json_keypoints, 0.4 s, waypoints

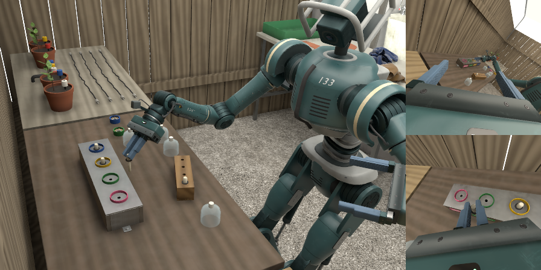R 669 -149 154, 71 36 -60, 44 -90 -1, 12. L 368 434 359, 63 -78 -7, -72 -61 32, 110. Base. Camera 925 881 825, -39 -78 -50, -90 42 4
{"right": {"points": [583.5, -191.6, 226.4, 661.9, -134.2, 154.2, 676.2, -163.4, 153.9]}, "left": {"points": [292.6, 527.3, 367.6, 320.8, 394.3, 379.7, 414.9, 474.1, 338.7]}, "base": [0.0, 0.0, 0.000]}

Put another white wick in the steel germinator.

{"right": {"points": [641.1, -197.9, 216.4, 724.7, -148.4, 144.5, 735.3, -174.7, 144.3]}, "left": {"points": [292.6, 527.5, 367.5, 320.7, 394.5, 379.6, 414.9, 474.2, 338.5]}, "base": [0.0, -0.1, 0.000]}
